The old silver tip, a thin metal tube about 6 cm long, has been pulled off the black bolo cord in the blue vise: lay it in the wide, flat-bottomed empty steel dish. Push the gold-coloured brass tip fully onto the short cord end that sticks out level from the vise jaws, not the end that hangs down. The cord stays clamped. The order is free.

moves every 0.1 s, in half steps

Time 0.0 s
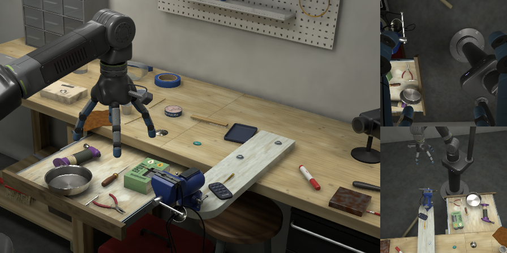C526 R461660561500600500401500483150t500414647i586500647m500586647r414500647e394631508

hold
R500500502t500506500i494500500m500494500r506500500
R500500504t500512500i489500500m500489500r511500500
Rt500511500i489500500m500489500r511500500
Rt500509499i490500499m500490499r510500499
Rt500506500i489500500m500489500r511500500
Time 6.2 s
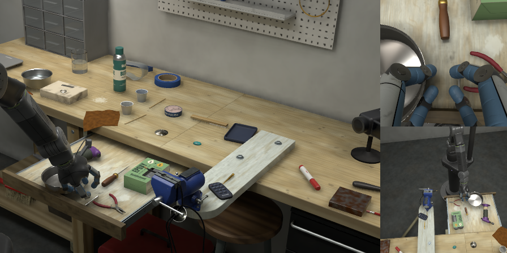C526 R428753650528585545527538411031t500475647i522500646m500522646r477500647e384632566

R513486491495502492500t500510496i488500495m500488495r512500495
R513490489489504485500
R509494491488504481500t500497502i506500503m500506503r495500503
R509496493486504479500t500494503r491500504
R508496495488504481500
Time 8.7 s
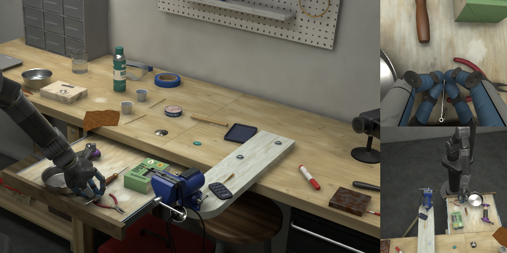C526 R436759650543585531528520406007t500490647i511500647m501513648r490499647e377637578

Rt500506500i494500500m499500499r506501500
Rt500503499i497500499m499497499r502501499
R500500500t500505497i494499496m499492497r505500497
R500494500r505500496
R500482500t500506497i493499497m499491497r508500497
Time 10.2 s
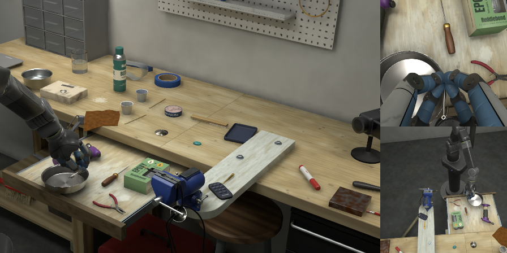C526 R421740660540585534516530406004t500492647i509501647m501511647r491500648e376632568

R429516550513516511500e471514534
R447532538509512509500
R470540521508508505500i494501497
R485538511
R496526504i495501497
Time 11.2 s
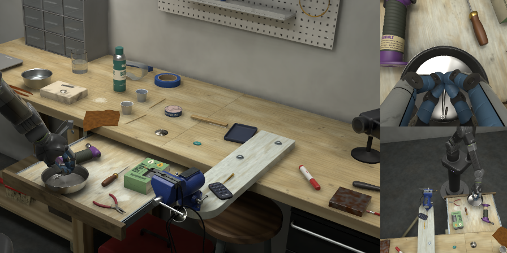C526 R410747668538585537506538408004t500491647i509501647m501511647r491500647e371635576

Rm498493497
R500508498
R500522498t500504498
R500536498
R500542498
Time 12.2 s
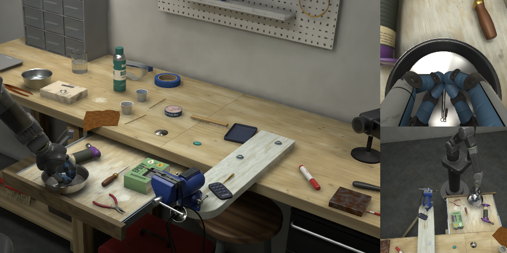C526 R411755668538585537506538408005t500490646i509501646m502511646r490500646e370639580

Rt500490500i511501500m498508500r489502500
Rm498508501r489502501
Ri504500501m498507502r491501502
hold
Rt500501500m498506502r493500503
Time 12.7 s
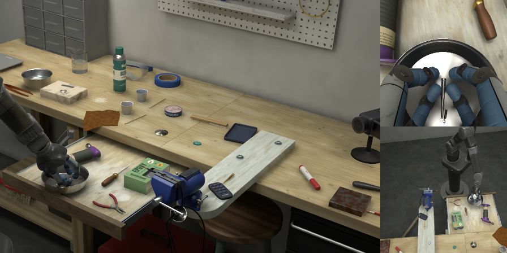C526 R411755668538585537506538408020t500480646i520501647m500516645r484500645e370639580

Ri499499499m498506502
Ri499499500m498507503
Ri499499500r493500504
Rt500499500i501499500m498509503r491499503
R498494500t500493501i506499500m498515503r485500504
R498478500m498517503r484500503
R498448500t500495500i505500500m498516502r484501502
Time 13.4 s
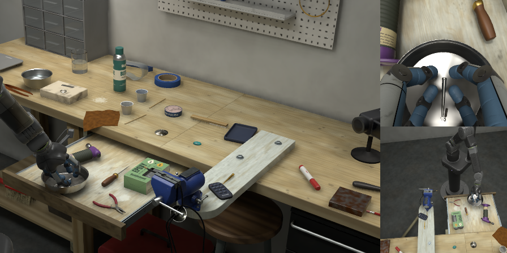C526 R411754668538585537506538408033t500476647i523500647m500525647r475499647e370638580

R500418500m499511501
R510392497500500498500m501498499r502500499
R527382494502498496500m501493499r507500499
R555390489505498494500m501492499r508500499
R584408485509496491500
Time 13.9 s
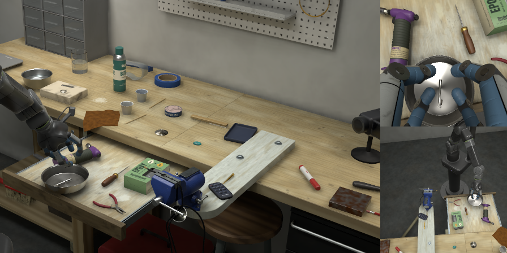C526 R414733667539583539508539408038t500475646i525500647m499528647r472500647e374631567

R606428481511496489500
R616440478515494487500
R622446477515494487500e515490469
R624448477515496487500
R624448477513496487500
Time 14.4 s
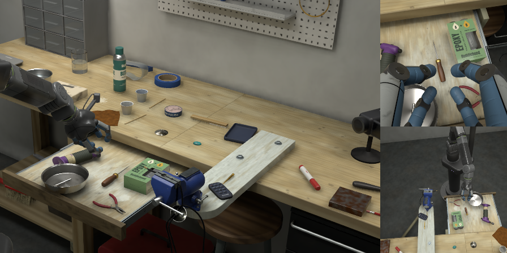C526 R439719663544576548515547413035t500475646i525500647m500526647r474500647e378628559

R625450475513496487500
R625456473513494487500
R623460469511494489500
R615470468507494493500
R597478470
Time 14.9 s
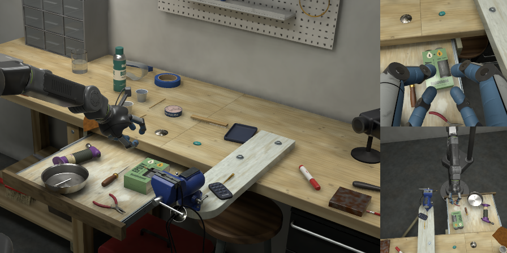C526 R466709657548567556522552418035t500475646i525500647m500526647r474500647e387628554

R583484473502496498500
R577488473502496498500
R587490465500496498500
R598494458498494500500
R611498451496494504500e599538446
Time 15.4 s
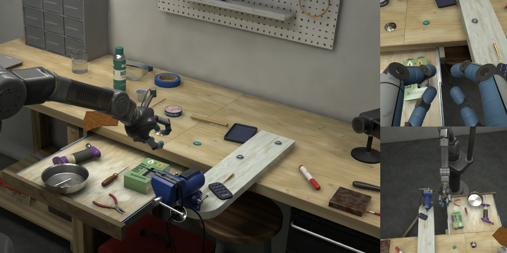C526 R485706650547567557525552419035t500475646i525500647m500526647r474500647e401632548

R617502444495494506500e610552437
R622504440493494507500e614566436
R622506436491494507500e612580437
R618508440491494507500e605590447
R609510441491494507500e594594458
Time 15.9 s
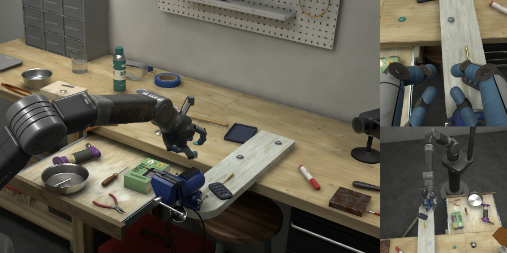C526 R510707638541572556527549417035t500475646i525500647m500526647r474500647e424646535

R589508451494496505500e571580474
R565508464494496503500
R538504481
hold
hold
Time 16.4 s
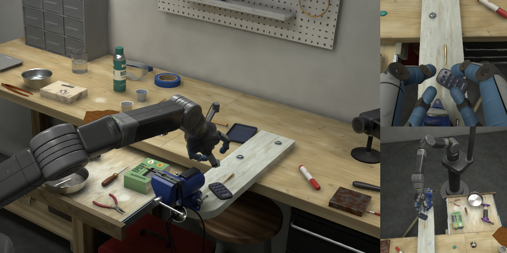C526 R523709630537576554528546416035t500475646i525500647m500526647r474500647e435658532

hold
R500500500
hold
R502502502t500503500i497500500m500496500r504500500
R507510511t500503499i495500498m500495498r505500498
R516522521t500500501i499500500m500499500r501500500
R527536536502498498500t500501500i499500499m500498499r502500499
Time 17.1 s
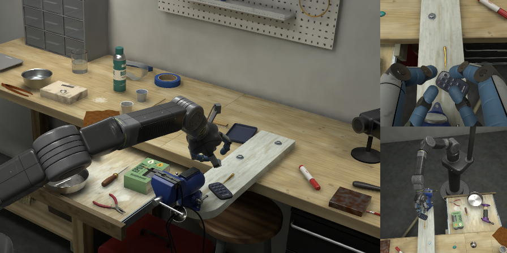C526 R525711632537576554528546416031t500476647i522500646m500523646r477500646e436660534

R538548547t500504499i495500498m500494498r506500498
R545558558504496498500t500501499i501500500m500501500r499500500
R549562562t500503499i497500499m500497499r503500499
R547562558502498498500t500498501i503500502m500503502r497500502
R542554552502498496500t500502499i498500499m500497499r503500499
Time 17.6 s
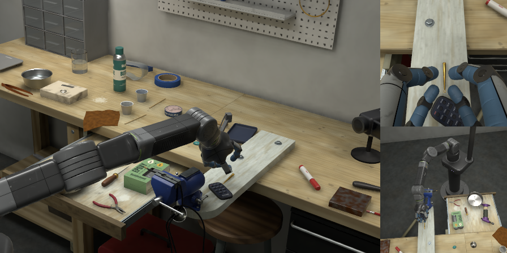C526 R535723645537574556530548417027t500479646i521500646m500521646r479500646e442675548

R531540539t500503499i496500499m500496499r504500499
R522528528t500499501i501500501m500501501r499500501
hold
Rt500498501
Rr498500500
hold
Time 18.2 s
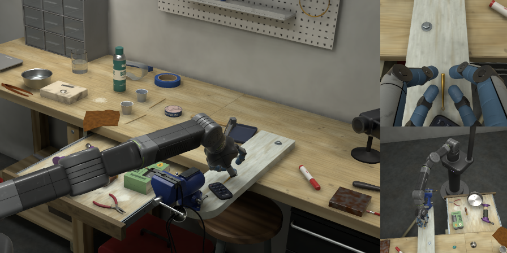C526 R538728649537573557531548418027t500478646i522500647m500522647r478500647e443684557

hold
R500512500t500503500i496500500m500496500r504500500
R500526500498500502500t500502500i497500499m500496499r503500499
R498536498t500504498i493500497m500493497r507500497
R498538500t500503500i497500500m500498500r503500500
R498532500t500502499i497500499m500497499r503500499
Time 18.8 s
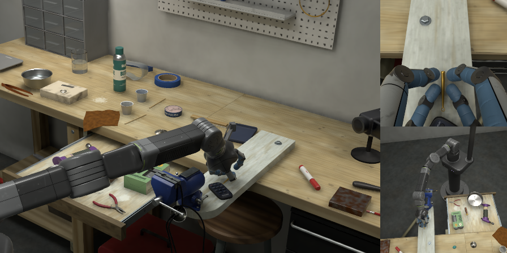C526 R538733649537574556531547418018t500482645i517500645m500516645r483500645e443686557

R500526500t500499501i501500501m500501501r498500501
Rt500500501i499500500m500499500r501500500
Rt500503499i496500498m500495498r504500498
Rt500499500i501500500m500501500r499500501
R500502500t500503499i496500499m500496499r503500499
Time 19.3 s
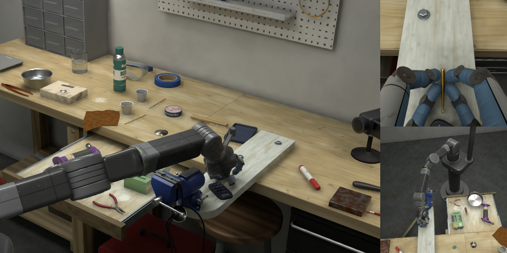C526 R538736649537574556531547417015t500483646i515500645m500514645r485500645e444687556

Rt500502499i497500499m500497499
Rt500503499i496500499
Rm500498499r502500499
Rt500499502i503500503m500503503r498500503
Rt500501502i500500503m500500503r500500503
Rt500502501i499500502r501500502
Rt500505500i495500500m500496500r504501500
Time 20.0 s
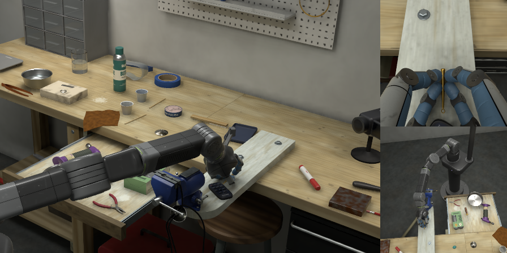C526 R538736649537574556531547418010t500486647i513500647m500512647r487499647e444687556

Rt500505500i494500500m500495500r505501500
Rt500505500i494500500m500495500r505501500
Rt500505500i494500500m500494500r505501500
Rt500506500i494500499r507501499
R500500500t500504498i492500496m500493496r507501497
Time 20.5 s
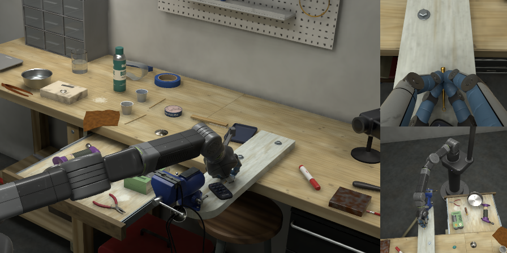C526 R538736649537574556531547418003t500491648i509500649m500509649r490499648e444687556

R500492500t500506497i489500495m500490495r509501496
R500484502t500507496i490500495r510501495
R496474504500506500500t500507497i489500495m500490496r509500496
R492472505500512500500
R483478507500526500500
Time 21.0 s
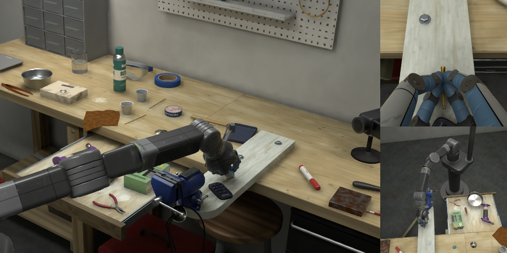C526 R537733649538574555528547417001t500492648i508500649m500508649r491500648e443684556

R479490506500536500500t500506497i490501495m500491495
R473498510500544500500
R473502510500546500500
R471502512500546500500i491501495
R471500512500548500500r508499495e455454554
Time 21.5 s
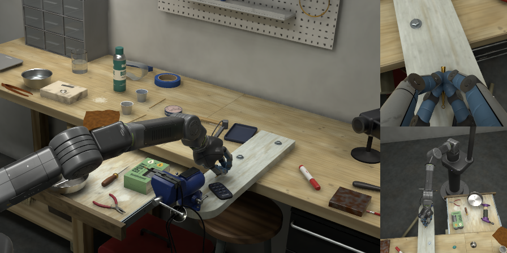C526 R533732651553574541502547412001t500492648i508500649m500508648r491500648e437672559

R471500512500548500500t500505496e453466560
R473498512500548500500m500492495e456478564
R473500512500548500500t500505497r508499496
R473500512500546500500
R477510510500538500500i492501496m499492496
